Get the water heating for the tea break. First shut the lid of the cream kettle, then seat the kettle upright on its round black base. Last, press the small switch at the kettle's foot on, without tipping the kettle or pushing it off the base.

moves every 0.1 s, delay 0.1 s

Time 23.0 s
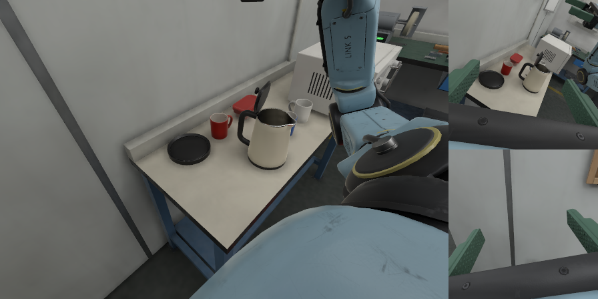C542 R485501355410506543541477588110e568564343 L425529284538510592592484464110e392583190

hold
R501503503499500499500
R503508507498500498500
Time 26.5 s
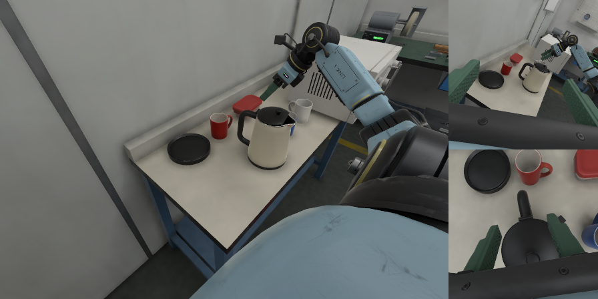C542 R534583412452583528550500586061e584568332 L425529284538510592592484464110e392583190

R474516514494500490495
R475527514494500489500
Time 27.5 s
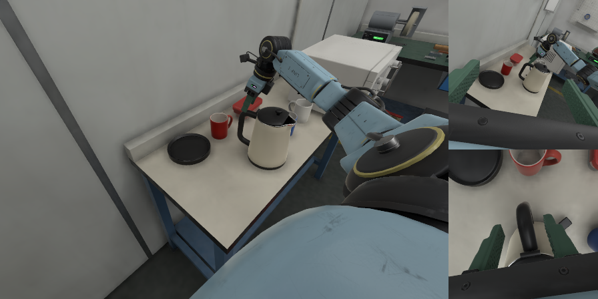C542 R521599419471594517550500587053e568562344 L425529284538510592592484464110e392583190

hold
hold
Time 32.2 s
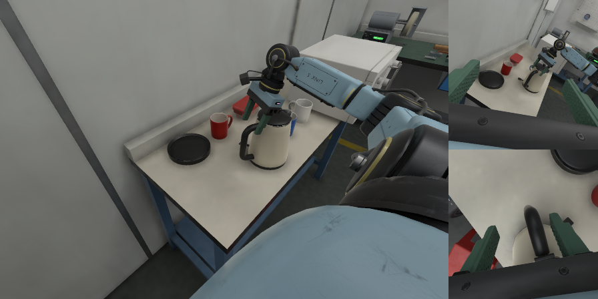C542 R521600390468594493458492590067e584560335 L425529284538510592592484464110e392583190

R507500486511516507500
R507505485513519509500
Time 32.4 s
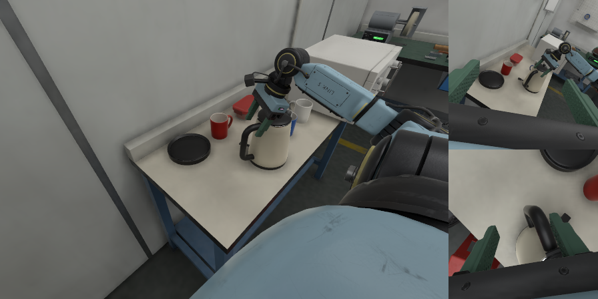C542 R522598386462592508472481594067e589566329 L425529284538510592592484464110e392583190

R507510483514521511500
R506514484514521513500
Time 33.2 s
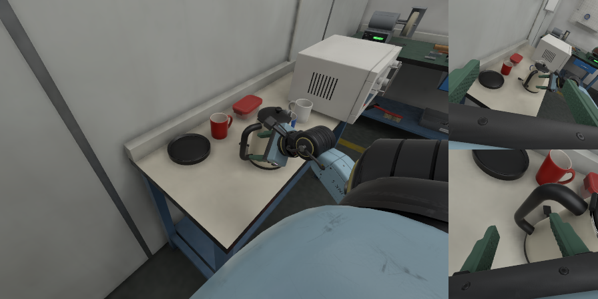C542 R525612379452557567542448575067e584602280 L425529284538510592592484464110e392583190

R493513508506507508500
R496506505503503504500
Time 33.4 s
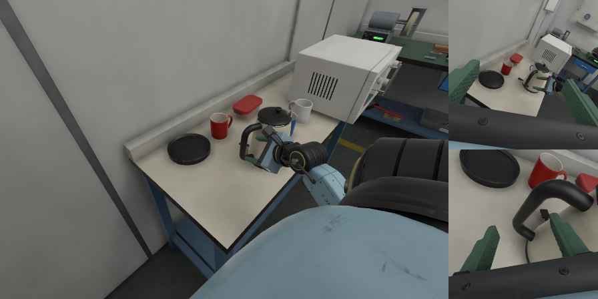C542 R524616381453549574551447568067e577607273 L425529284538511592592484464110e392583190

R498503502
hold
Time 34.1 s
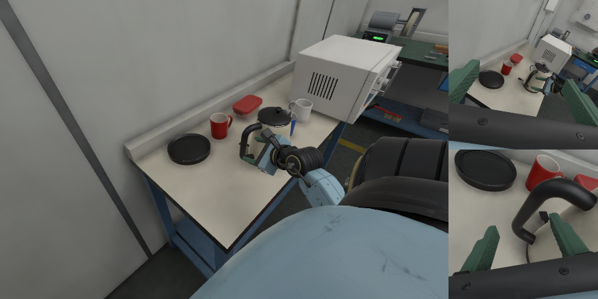C542 R523618383454546575554447566067e573609273 L425529284538510592592484464110e392583190

R488514526500502500500
R486514525
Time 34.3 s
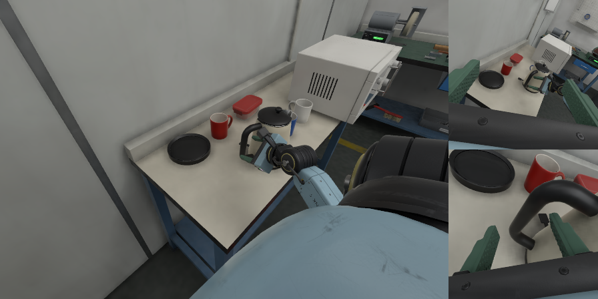C542 R521620387454546576555447565067e571610277 L425529284538511592592484464110e392583190

R487513522
R490510516
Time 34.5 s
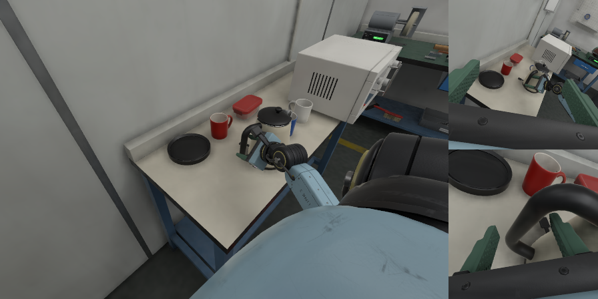C542 R519622392455546576555447565067e567611282 L425529284538511592592484464110e392583190

R494506510
R497503505
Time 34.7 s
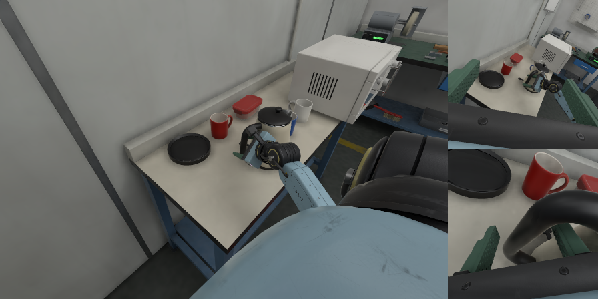C542 R516626397455546576556447564067e564611285 L425529284538511592592484464110e392583190

hold
R500500500
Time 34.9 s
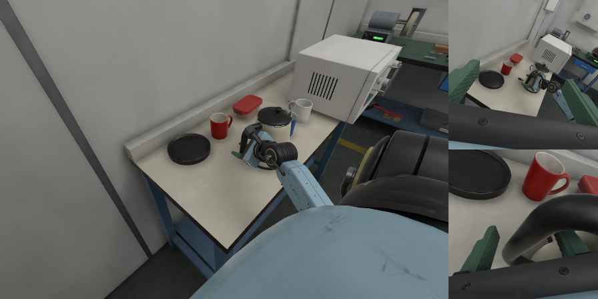C542 R515626398455546576556447564067e564611286 L425529284538510592592484464110e392583190

R500500500500500500469
hold
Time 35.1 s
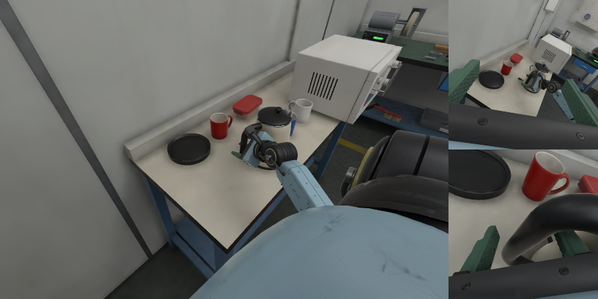C542 R515626398455546576556447564067e564611286 L425529284538510592592484464110e392583190

hold
hold
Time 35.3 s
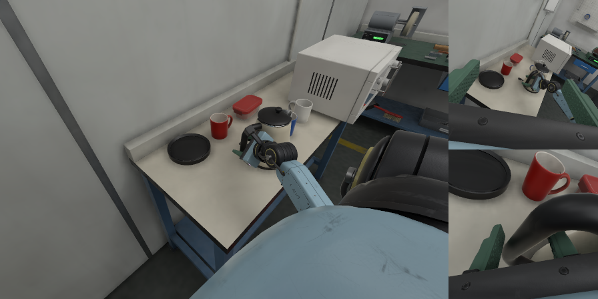C542 R515627398455547576556448565047e564611286 L425529284538510592592484464110e392583190

R500499500
hold
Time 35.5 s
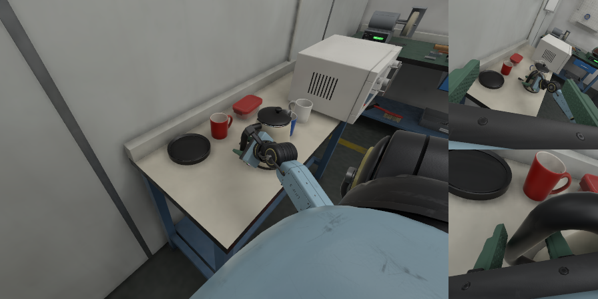C542 R515627398455547576556449565045e564611286 L425529284538510592592484464110e392583190

hold
R501499501502500498492
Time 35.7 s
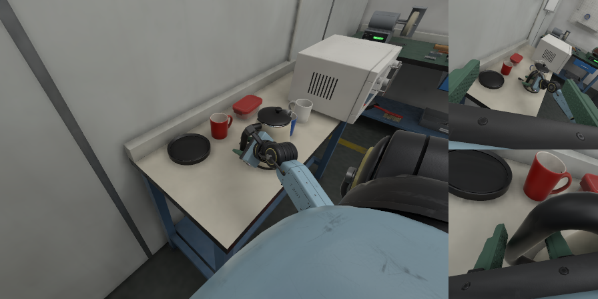C542 R515627398454547576557450565045e564611286 L425529284538511592592484464110e392583190

hold
hold
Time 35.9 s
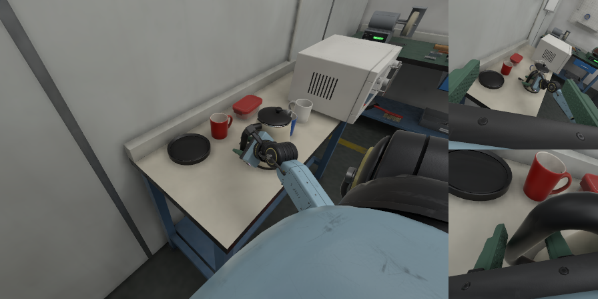C542 R515627398454547576557450565044e564611287 L425529284538510592592484464110e392583190

hold
hold
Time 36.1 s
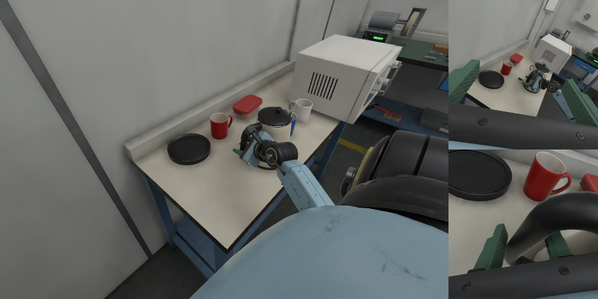C542 R515627398454547576557450565044e564611287 L425529284538510592592484464110e392583190

R501497500
R501493500
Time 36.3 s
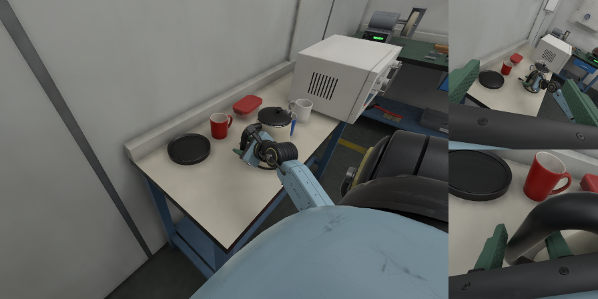C542 R515627398454547576557450565044e564611287 L425529284538510592592484464110e392583190

R500486499
R497478497503498497500
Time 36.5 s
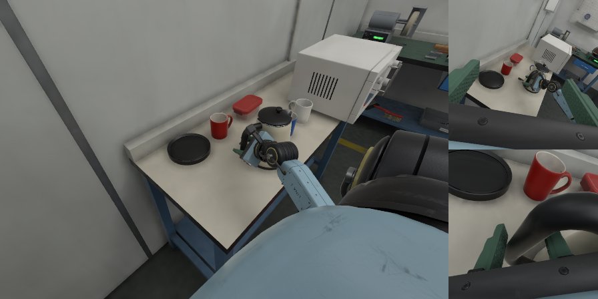C542 R515626398454547575557451566044e564611286 L425529284538511592592484464110e392583190

R493472493504495495500
R489469487504493495500
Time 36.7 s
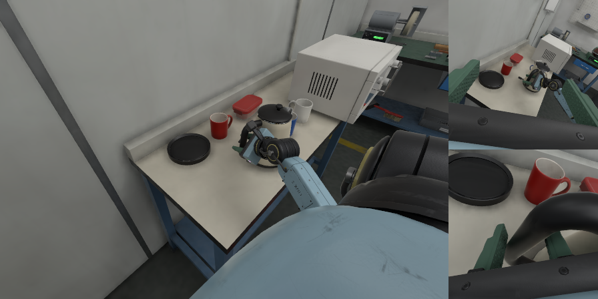C542 R514623397452547575557452567044e564611287 L425529284538511592592484464110e392583190

R483472481504489496500
R478479476504485496500
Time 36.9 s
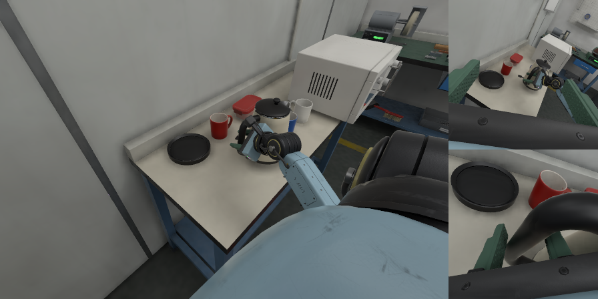C542 R511616394447546571552451570044e566610288 L425529284538511592592484464110e392583190

R473486473504482496500
R469491472504479497500
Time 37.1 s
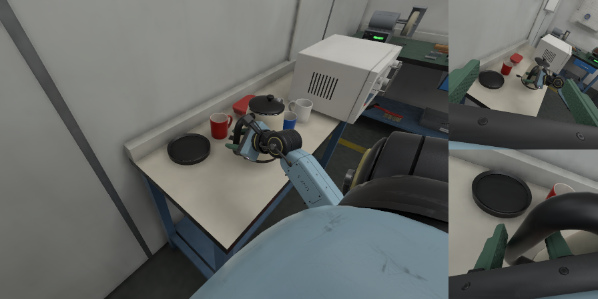C542 R505612389439546565543451576044e570608289 L425529284538511592592484464110e392583190

R467495473504476497500e515488517
R467496475504473497500e512486524
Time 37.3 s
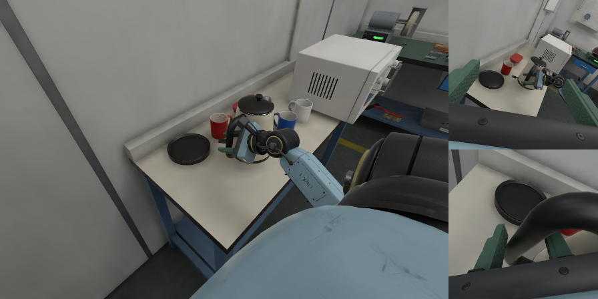C542 R497612383429546554530451582044e574606291 L425529284538511592592484464110e392583190

R468496481505472497500
R470497487505471497500
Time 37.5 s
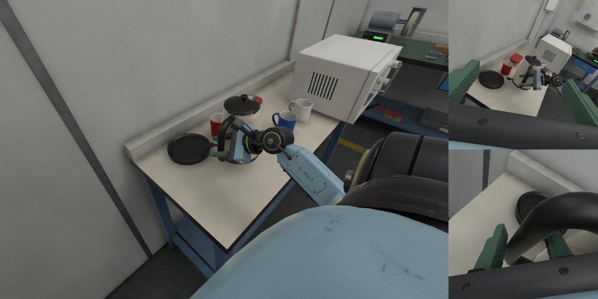C542 R492612379422546542517451585044e576603296 L425529284538511592592484464110e392583190

R472497494506472498500
R474497501506473499500
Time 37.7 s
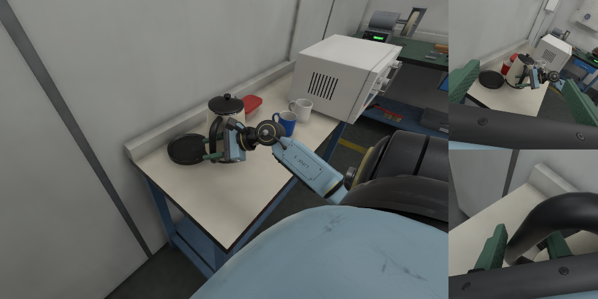C542 R483612375414547520493451587044e576600304 L425529284538511592592484464110e392583190

R476496508506474500500
R479496514506476500500
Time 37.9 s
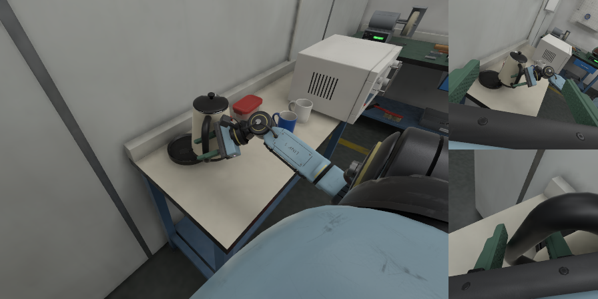C542 R477612376411546502476451584044e572597313 L425529284538511592592484464110e392583190

R482497517506479500500
R486498517506482501500
